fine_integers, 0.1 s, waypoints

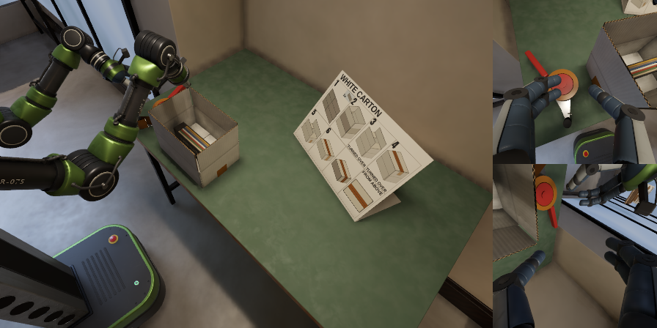R 644 70 298, 20 81 -54, -42 57 70, 91, tips 0 -55 145, 12 53 147, -12 53 147. L 580 177 202, 65 -19 -74, -29 -96 0, 40, tips 0 29 145, 12 -28 147, -12 -28 147. Base. Camera 358 -689 855, 36 46 -81, 78 -62 0
64402,7026,29825,-4160,24326,12301,9072,0,-5466,14526,1152,5331,14677,-1152,5301,14673,57972,17714,20171,28072,-4126,10900,4022,0,2910,14549,1152,-2844,14677,-1152,-2801,14694,0,0,0

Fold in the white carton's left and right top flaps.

67467,5704,31394,1690,23195,14216,9669,0,-5766,14526,1151,5731,14677,-1151,5613,14670,58794,17035,20187,27843,-4711,10797,3538,0,2510,14449,1151,-2544,14578,-1151,-2401,14594,-6,7,4
